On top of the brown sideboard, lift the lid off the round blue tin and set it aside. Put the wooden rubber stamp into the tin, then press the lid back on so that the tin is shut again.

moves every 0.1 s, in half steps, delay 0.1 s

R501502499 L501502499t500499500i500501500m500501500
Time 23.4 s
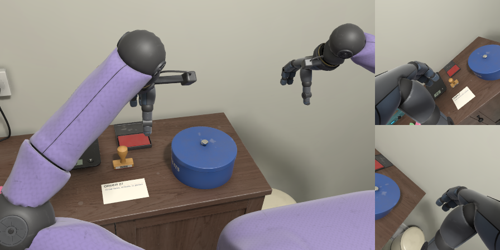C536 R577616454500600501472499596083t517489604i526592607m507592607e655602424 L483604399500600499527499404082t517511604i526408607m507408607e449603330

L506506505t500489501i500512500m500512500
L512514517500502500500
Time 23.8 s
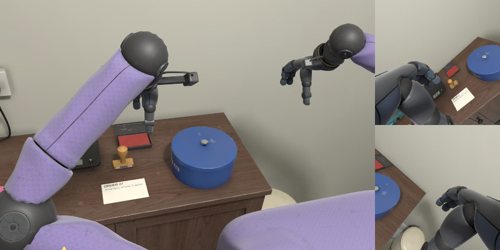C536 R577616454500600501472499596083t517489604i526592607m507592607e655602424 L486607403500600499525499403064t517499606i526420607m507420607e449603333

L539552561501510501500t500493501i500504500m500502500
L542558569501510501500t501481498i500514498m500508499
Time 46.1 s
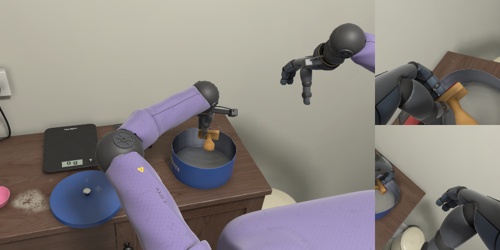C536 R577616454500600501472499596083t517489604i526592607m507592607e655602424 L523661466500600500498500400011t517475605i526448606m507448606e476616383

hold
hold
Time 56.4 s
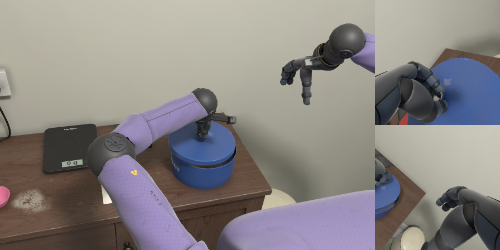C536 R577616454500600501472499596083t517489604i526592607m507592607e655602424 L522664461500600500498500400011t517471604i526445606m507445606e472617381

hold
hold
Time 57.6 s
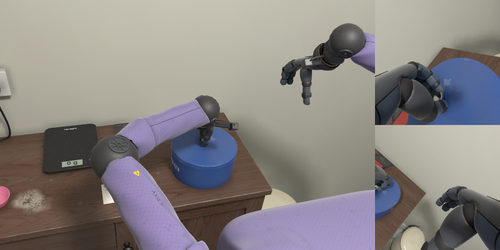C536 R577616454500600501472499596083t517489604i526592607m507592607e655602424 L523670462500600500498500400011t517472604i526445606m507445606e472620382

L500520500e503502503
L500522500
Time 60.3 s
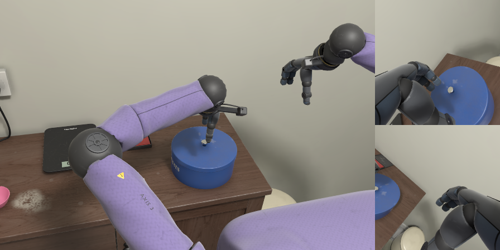C536 R578616454500600501472499596083t517489604i526592607m507592607e655602424 L523645444500600500498500400058t517497605i526423606m507423606e466607370

hold
hold
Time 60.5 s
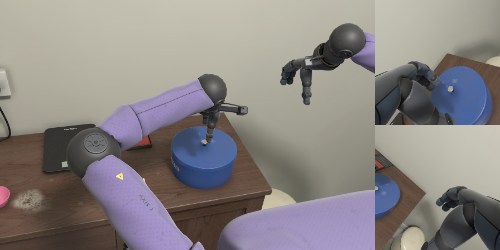C536 R577616454500600501472499596083t517489604i526592607m507592607e655602424 L523645444500600500498500400058t517497605i526423606m507423606e466607370

hold
hold
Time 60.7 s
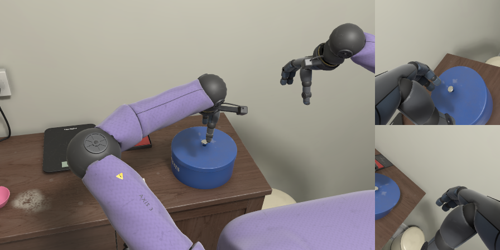C536 R577616454500600501472499596083t517489604i526592607m507592607e655602424 L523645444500600500498500400058t517497605i526423606m507423606e466607370

hold
hold
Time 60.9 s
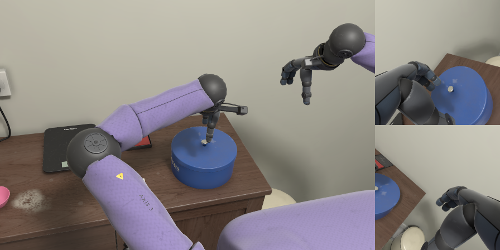C536 R577616454500600501472499596083t517489604i526592607m507592607e655602424 L523645444500600500498500400058t517497605i526423606m507423606e466607370

hold
hold
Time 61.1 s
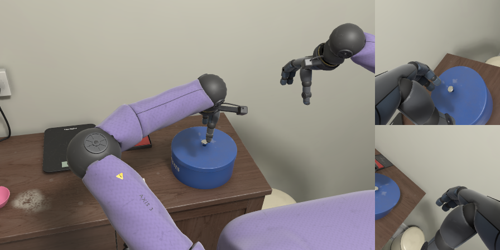C536 R577616454500600501472499596083t517489604i526592607m507592607e655602424 L523645444500600500498500400058t517497605i526423606m507423606e466607370

done
